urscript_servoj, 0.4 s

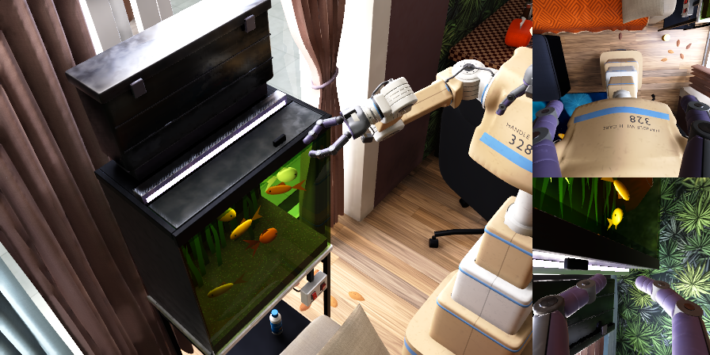R joints 77 24 -30 91 0 -106 -53, 600 -394 1442, 76 -51 -41, 55 83 -1, 32, tips 0 -25 146, 0 24 147. L joints 156 -15 -127 41 26 115 -12, 285 -11 1503, 0 0 -100, 0 -100 0, 126, tips 0 75 146, 0 -74 147. Torso joints 653. Camera 1317 238 2279, -47 -54 -70, -69 72 -9
servoj([1.3491, 0.4146, -0.5157, 1.5874, 0.0042, -1.8572, -0.9242]) # right
rq_move(191) # right
set_thumb([0.000, -0.025, 0.146]) # right
set_index([0.000, 0.024, 0.147]) # right
servoj([2.7231, -0.2662, -2.2183, 0.7191, 0.4553, 2.0004, -0.2148]) # left
rq_move(0) # left
set_thumb([0.000, 0.075, 0.146]) # left
set_index([0.000, -0.074, 0.147]) # left
set_torso([0.653])

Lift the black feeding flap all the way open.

servoj([1.3117, 0.4287, -0.3896, 1.6174, -0.0059, -1.8429, -1.0267]) # right
rq_move(190) # right
set_thumb([0.000, -0.024, 0.146]) # right
servoj([2.7231, -0.2681, -2.2159, 0.7136, 0.4516, 2.0039, -0.2165]) # left
